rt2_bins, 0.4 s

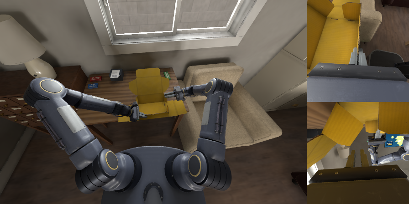R 549 -98 882, -13 98 -14, -99 -13 0, 14. L 403 60 820, 10 -74 -67, -99 -13 0, 3. Base. Head 0 54. Camera 46 0 1504, 58 0 -82, 0 -100 0

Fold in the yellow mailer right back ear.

0 141 140 117 128 128 128 130 128 128 128 128 128 128 254 128 128 128 128 128
